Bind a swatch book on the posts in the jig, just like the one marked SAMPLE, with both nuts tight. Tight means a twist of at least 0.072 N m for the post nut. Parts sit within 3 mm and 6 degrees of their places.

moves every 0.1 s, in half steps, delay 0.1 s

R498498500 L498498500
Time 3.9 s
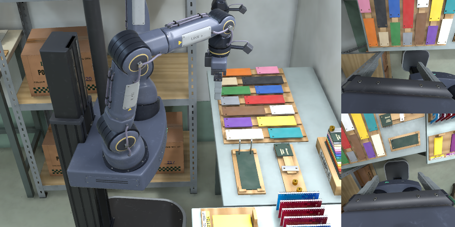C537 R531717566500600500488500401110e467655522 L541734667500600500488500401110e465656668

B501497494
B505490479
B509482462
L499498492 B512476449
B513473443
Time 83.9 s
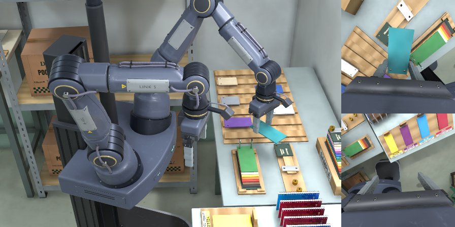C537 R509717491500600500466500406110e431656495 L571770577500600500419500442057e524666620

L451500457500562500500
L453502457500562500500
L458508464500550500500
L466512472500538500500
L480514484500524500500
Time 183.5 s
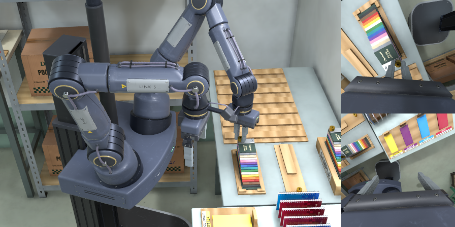C537 R509717491500600500466500406110e431656495 L552776569500600500422500562016e524667623

L498500502500618500500
L498500502500616500500
L498500502500616500500
L498500502500608500500
L498500502500594500500
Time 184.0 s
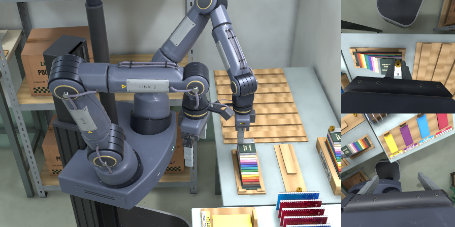C537 R509717491500600500466500406110e431656495 L552776569500600500519500598016e529671629

L498498502500564500500
L498498502500530500500
hold
hold
L498498502500500500510
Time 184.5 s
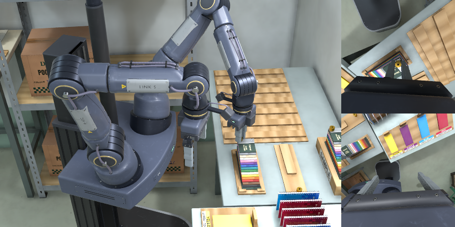C537 R509717491500600500466500406110e431656495 L552776569500600500564500577016e531673631

L498498502500500500508
hold
hold
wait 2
L500500500500494500500
L500500500500466500500
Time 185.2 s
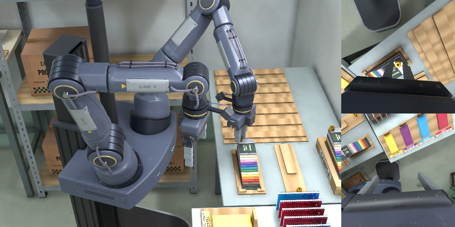C537 R509717491500600500466500406110e431656495 L552775570500600500564500577024e531673631

L498500500500432500500
L498498502500406500500
L498498502500392500500
L498498500500386500500
L500498500500384500500
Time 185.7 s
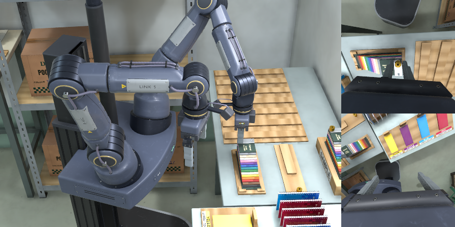C537 R509717491500600500466500406110e431656495 L552776570500600500503500600024e528670628

L500498502500384500500
L498500502500386500500
L498500500500386500500
L498498500500384500500
L500498502500386498500
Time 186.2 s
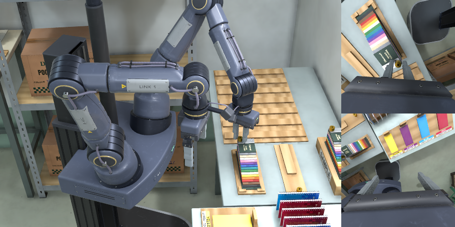C537 R509717491500600500466500406110e431656495 L552776569500600500413500549024e524666622

L498498502500386500500
L498498502500382500500
L500500502500384500500
L498500502500386500500
L498498500500384500500
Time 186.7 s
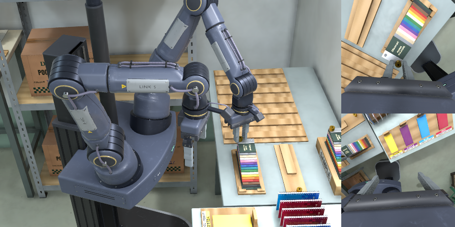C537 R509717491500600500466500406110e431656495 L552776570501600500416501446024e519663616

L498498500500382500500
L498500502500384500500
L498500502500386500500
L498498502500384500500
L500498500500386500500
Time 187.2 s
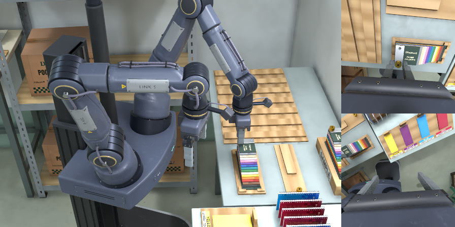C537 R509717491500600500466500406110e431656495 L552776570500600501510501401024e514661608

L500498500500386500500
L498500502500386498500
L498500502500386498500
L498498502500386500500
L500498500500384500500
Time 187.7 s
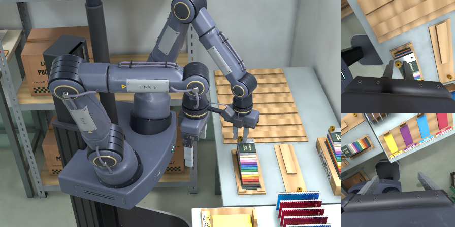C537 R509717491500600500466500406110e431656495 L552776569500600501593501463024e508660599

L498500502500386500500
L498500502500386498500
L498498502500402498500
L500498500500418500484
L500500502500454500500
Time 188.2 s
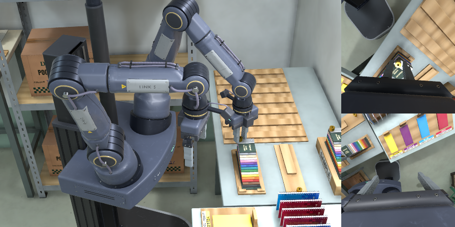C537 R509717491500600500466500406110e431656495 L552776569500600500579500562024e502660589

L500500502500484500500
hold
hold
hold
L498498502500506500500
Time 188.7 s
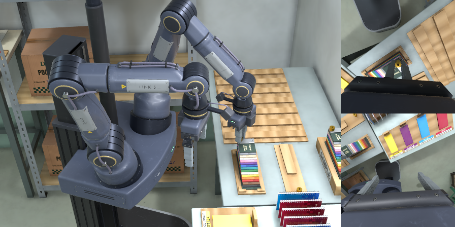C537 R509717491500600500466500406110e431656495 L552776569499600500563500577016e500661586

L498498502500534500500
L498498502500568500500
L500498502498594500500
L500498502498608500500
L500498502500612500500
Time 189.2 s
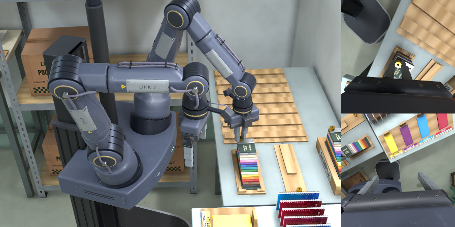C537 R509717491500600500466500406110e431656495 L552776569500600500595500531016e503660591

L500498502500614500500
L500498502500614500500
L500498502500614500500
L500498502500616500500
L500498502500614500500
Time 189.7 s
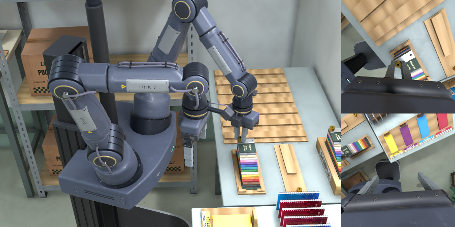C537 R509717491500600500466500406110e431656495 L552776569500600501572500430016e510660602

L498498502500614500500
L498498502500616500500
L498500502502616500500
L500498502502614500500
L500498502500612500500
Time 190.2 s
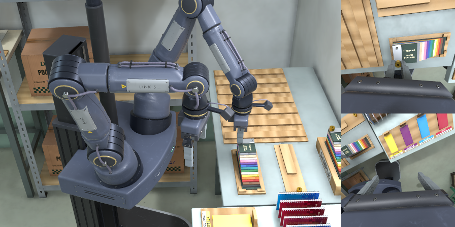C537 R509717491500600500466500406110e431656495 L552776569501600501471501404016e515661610

L500498502500616500500
L500498502500614500500
L500498500500612500500
L498498500500616500500
L498498500500618500500
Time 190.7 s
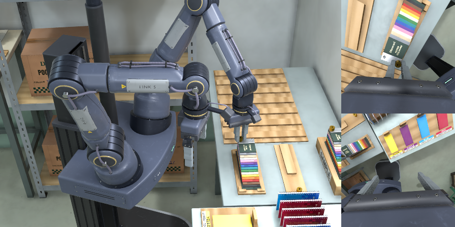C537 R509717491500600500466500406110e431656495 L552776569500600500402500480016e520664617

L498498500500618500500
L498498502500616500500
L498498502500614500500
L498498502500616500500
L498498502500616500500
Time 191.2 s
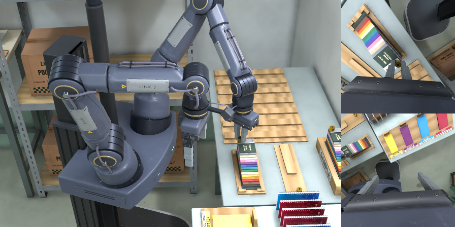C537 R509717491500600500466500406110e431656495 L552776569500600500429500570016e525667623

L498498500498616500500
L498498500498618500500
L500498502500612500500
L500498502500598500500
L498498502500580500500
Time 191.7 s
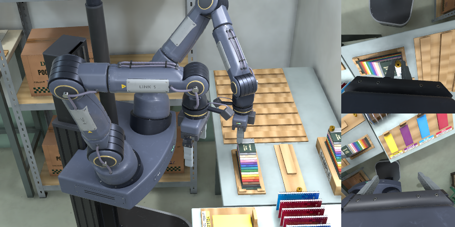C537 R509717491500600500466500406110e431656495 L552776569500600500530500595016e529671629

L498498502500550500500
hold
L498498502500502500500
hold
L498498502500500500510
L500498502500500500508
hold
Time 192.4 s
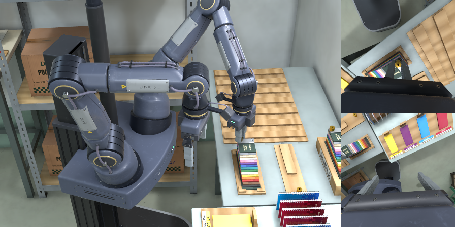C537 R509717491500600500466500406110e431656495 L552776569500600500564500577016e531673631

hold
hold
hold
L498498500500494500500
L498500500500466500500
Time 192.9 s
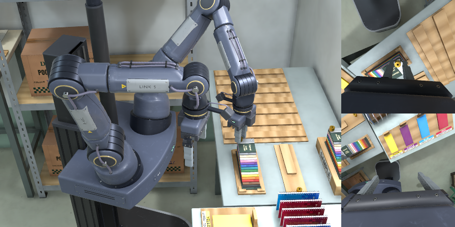C537 R509717491500600500466500406110e431656495 L552776570500600500564500577024e531673631

L498500500500432500500
L498498500500406500500
L498498500500392500500
L498498502500386500500
L498498502500384498500
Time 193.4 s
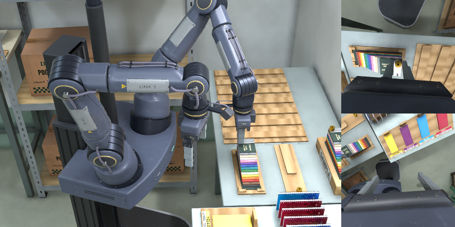C537 R509717491500600500466500406110e431656495 L552776569500600500493500600024e528670627

L498498502500384498500
L498500500500386500500
L498500500500386500500
L500498500500384500500
L500498502500384500500
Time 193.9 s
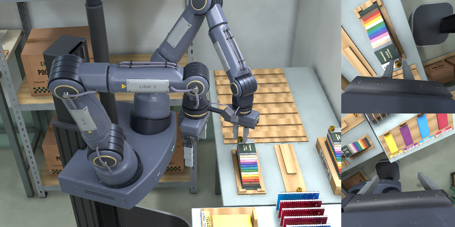C537 R509717491500600500466500406110e431656495 L552776569500600500413500549024e524666621

L500498502500384500500
L498498502500382498500
L498498502500384498500
L498500502500386500500
L498500500500386500500
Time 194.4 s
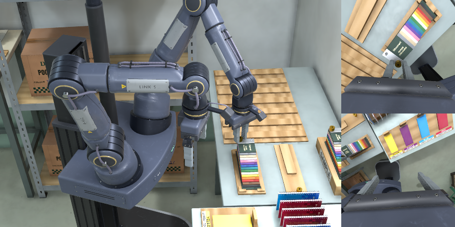C537 R509717491500600500466500406110e431656495 L552776570501600501422501437024e519663615

L498498500500384500500
L498498502498386500500
L500500502500386500500
L498500502500388500500
L498498500500386498500
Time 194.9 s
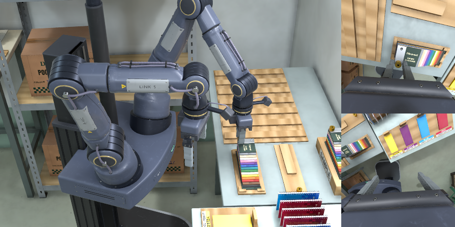C537 R509717491500600500466500406110e431656495 L552776569500600501521501402024e514661608

L498498502500386500500
L500498502500386500500
L500500502500384500500
L498500500500384500500
L498498502500386500500
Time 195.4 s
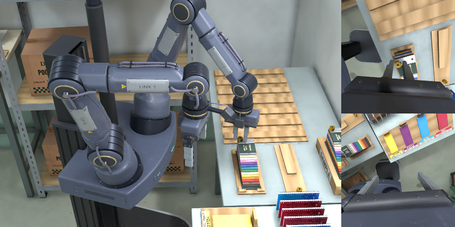C537 R509717491500600500466500406110e431656495 L552776569499600500597501474024e508660599

L498498502500388498500
L498500502500390498500
L498500500500400500500
L500500502500420500485
L500498502500454500500
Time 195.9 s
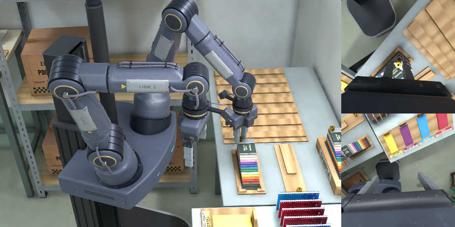C537 R509717491500600500466500406110e431656495 L552776569499600500573501568024e502660588

L498498502500486500500
hold
hold
hold
L500500502500506500500
L500500502500534500500
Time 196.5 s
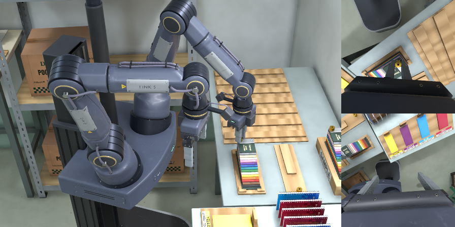C537 R509717491500600500466500406110e431656495 L552776569500600500564500577016e500661586

L500500502500566500500
L500500502500592500500
L498500502500606500500
L498500502500612500500
L500500502500616500500
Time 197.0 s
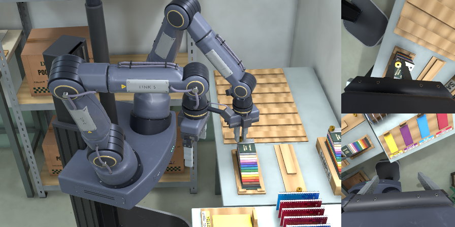C537 R509717491500600500466500406110e431656495 L552776569500600501598500522016e504660593

L500500502500616502500
L500500502500614502500
L498500502500614500500
L498500502500616500500
L500500502500616502500
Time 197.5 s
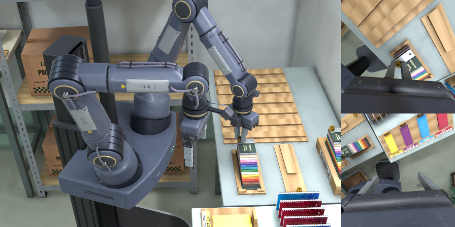C537 R509717491500600500466500406110e431656495 L552776569500600501565500424016e510660603

L500500502500614502500
L500500502500614500500
L498500502500616500500
L500500502500614500500
L500500502500616500500
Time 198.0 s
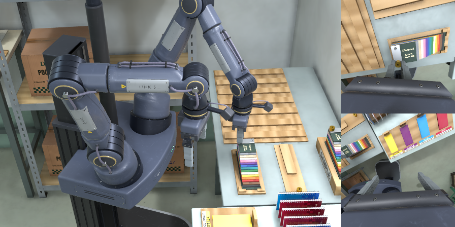C537 R509717491500600500466500406110e431656495 L552776569501600500462501407016e516661611

L500500502500614500500
L500500502500616500500
L500500500500616500500
L498500500500616500500
L498500500500616500500
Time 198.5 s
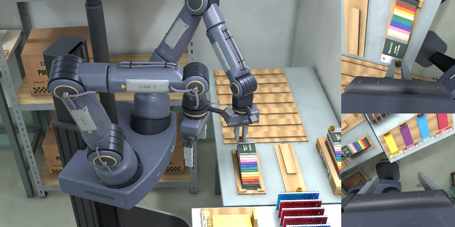C537 R509717491500600500466500406110e431656495 L552776569500600500400500491016e521664618

L498500502500616500500
L500500502500614500500
L498500502500616500500
L498500502500616500500
L498500500500616500500
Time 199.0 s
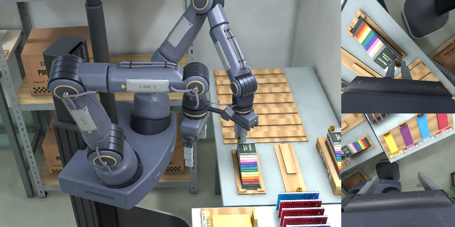C537 R509717491500600500466500406110e431656495 L552776569500600500446500584016e526668624

L498500502500614500500
L498500502500616500500
L498500502500602500500
L500500502500582500500
L500500502500548500500
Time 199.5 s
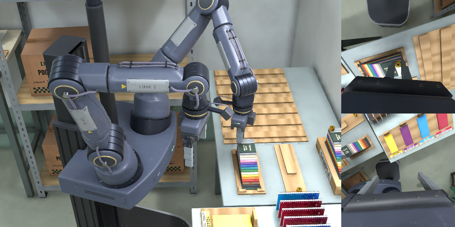C537 R509717491500600500466500406110e431656495 L552776569500600500546500589016e530672630

hold
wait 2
L498500502500500500510
L498500502500500500508
hold
hold
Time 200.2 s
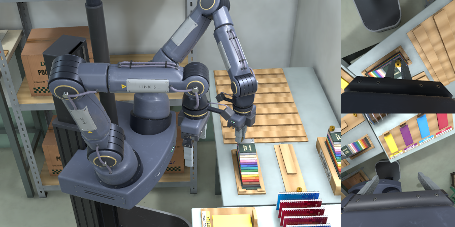C537 R509717491500600500466500406110e431656495 L552776569500600500564500577016e531673631

L500498500
hold
L498498500500482500500
L498498500500452500500
L498498500500422498500
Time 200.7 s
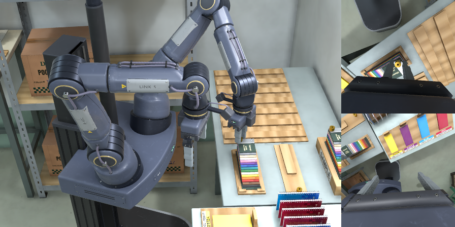C537 R509717491500600500466500406110e431656495 L552776569499600500559500580024e531673630

L498498500500400498500
L498500502500390500500
L498500502498388500500
L498498500500388500500
L498498500500388500500
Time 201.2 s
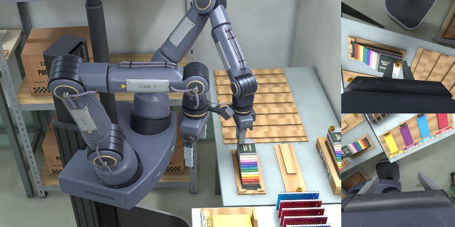C537 R509717491500600500466500406110e431656495 L552776569500600500473500596024e527669626

L500498500500388500500
L500498502500388500500
L498498502500388500500
L498500502500388500500
L498500502500390500500
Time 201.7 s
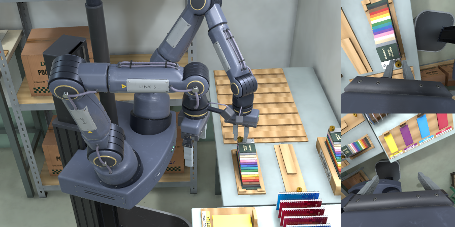C537 R509717491500600500466500406110e431656495 L552776569500600500403500523024e522665620

L498498502500390500500
L498498502500394500500
L500498500500408500500
L500500500500436500485
L498500502500470500500
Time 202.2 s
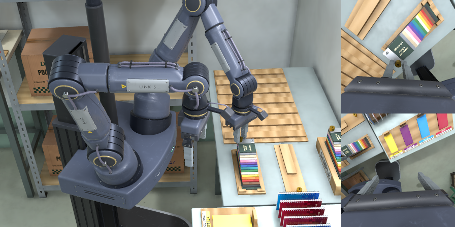C537 R509717491500600500466500406110e431656495 L552776569500600500427500432024e518662614

hold
hold
hold
hold
L500498502500518500500
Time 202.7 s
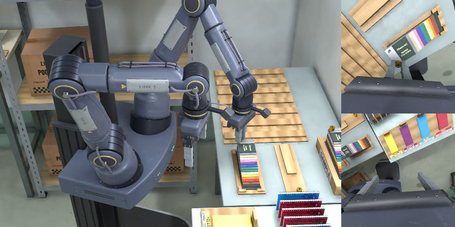C537 R509717491500600500466500406110e431656495 L552776569500600500436500423016e518662613

L500498502500550500500
L500498502500580500500
L500498502500600498500
L500498500500608498500
L500498500500612500500
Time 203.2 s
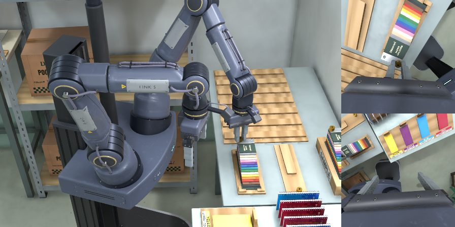C537 R509717491500600500466500406110e431656495 L552776569500600500403500476016e520663617

L500498500500616500500
L498498502500612500500
L498498502500612498500
L498498502500616500500
L498498500500590500500
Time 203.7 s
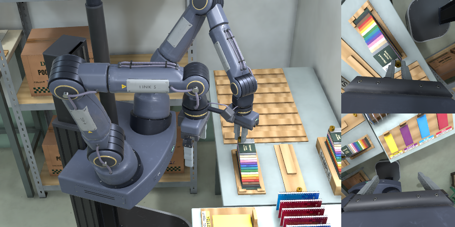C537 R509717491500600500466500406110e431656495 L552776569500600500431500573016e524667623

L498498500500544500500
hold
hold
L498498502498548500500
L498498502498596500500
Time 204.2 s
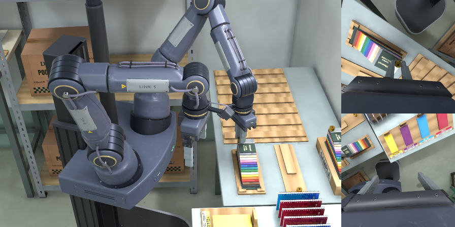C537 R509717491500600500466500406110e431656495 L552776569500600500459500591017e526668625

L500498502500612500500
L500498502500608500500
L498500502500600500500
L498500502500582500500
L498500502500550500500
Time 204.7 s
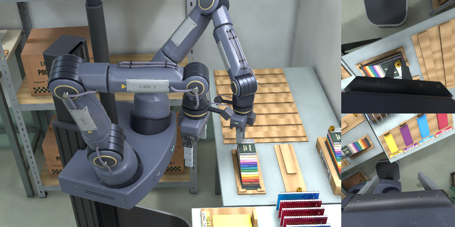C537 R509717491500600500466500406110e431656495 L552776569500600500553500585017e530672630

L498500502500516500500
hold
hold
L500500502500500500512
hold
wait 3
